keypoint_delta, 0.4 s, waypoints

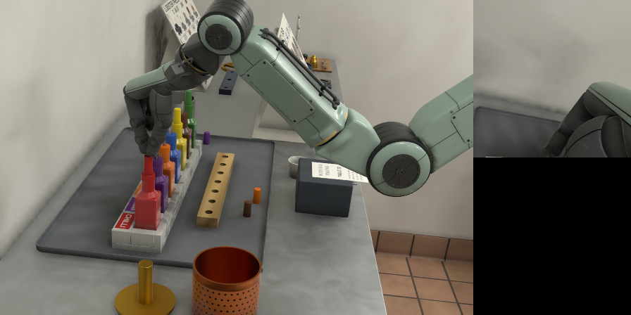R -125 400 952, -4 100 3, -81 -5 59, 0, tips 19 47 149, 23 62 150, 8 52 89, -14 49 79. Base. Camera 594, 3 40 92, 100 -6 0

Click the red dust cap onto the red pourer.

R500520499501500502501500502t501509498i501493498m500500495r500500495 B500500500
